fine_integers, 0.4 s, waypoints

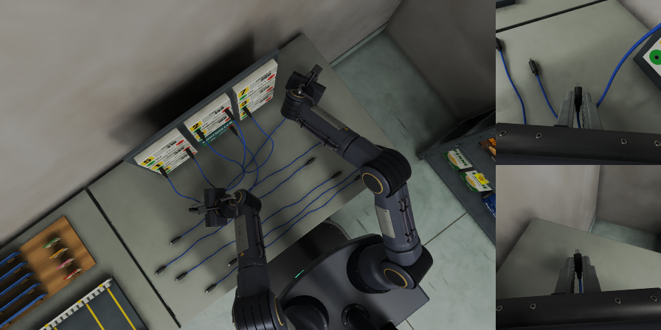R 674 -353 58, 30 -65 -70, -91 -41 0, 10. L 552 199 58, 38 60 -71, 84 -54 -1, 10. Base. Camera 435 59 1260, 11 -6 -99, -60 -80 -2
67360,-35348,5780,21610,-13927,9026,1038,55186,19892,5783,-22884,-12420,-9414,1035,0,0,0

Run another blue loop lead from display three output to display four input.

56182,-30437,16729,24632,-10072,10118,0,52224,14703,16668,-24697,-7794,-9675,0,-7,-1,0
